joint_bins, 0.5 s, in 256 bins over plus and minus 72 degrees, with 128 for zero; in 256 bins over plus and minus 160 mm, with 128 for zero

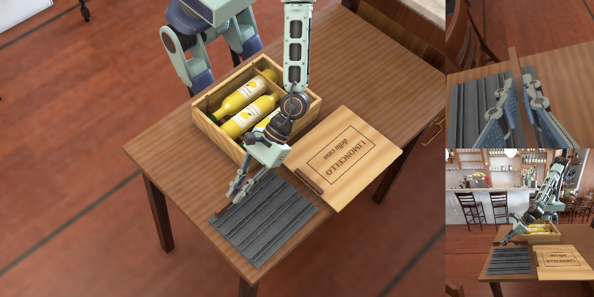R joints 12 57 -22 83 -47 32 -74, 553 -450 92, 2 -71 -71, -100 -2 -1, 10. Torso joints 368. Base. Camera 972 -900 1287, -39 37 -85, 68 73 1

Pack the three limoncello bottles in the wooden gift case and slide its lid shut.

127 101 124 154 112 107 114 0 128 128 128 128
